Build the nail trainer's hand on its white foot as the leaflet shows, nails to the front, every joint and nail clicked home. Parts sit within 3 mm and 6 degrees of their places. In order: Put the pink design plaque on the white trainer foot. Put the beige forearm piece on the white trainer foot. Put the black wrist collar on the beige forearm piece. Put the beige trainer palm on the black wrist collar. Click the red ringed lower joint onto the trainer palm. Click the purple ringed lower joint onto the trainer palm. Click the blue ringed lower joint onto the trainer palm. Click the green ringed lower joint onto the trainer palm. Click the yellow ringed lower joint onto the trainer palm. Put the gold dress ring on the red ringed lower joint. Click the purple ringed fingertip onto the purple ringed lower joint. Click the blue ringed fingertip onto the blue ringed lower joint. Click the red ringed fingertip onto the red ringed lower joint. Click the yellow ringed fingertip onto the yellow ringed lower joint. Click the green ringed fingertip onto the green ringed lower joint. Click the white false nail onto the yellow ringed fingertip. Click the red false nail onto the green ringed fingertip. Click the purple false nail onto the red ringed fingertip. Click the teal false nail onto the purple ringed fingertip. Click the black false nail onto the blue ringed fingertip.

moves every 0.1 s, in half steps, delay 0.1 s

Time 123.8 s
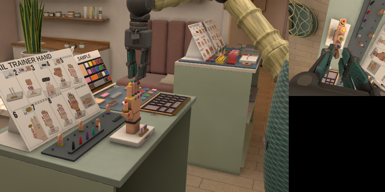C518 R492561511497600500409497541022e581489592

R484464520497500500500
R465476544496500502503e502520517
R450502563493498502500e496534528
R445526569492498501503e491542531
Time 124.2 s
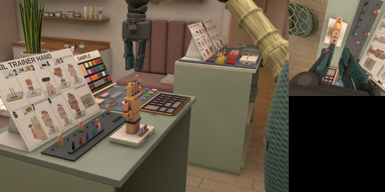C518 R488555516497600499409497541023e583490593

R448544563493500502500e488544528
R451558558495500503500e489544527
R455568556495500503500e487546526
R457572555493500502500e487546526
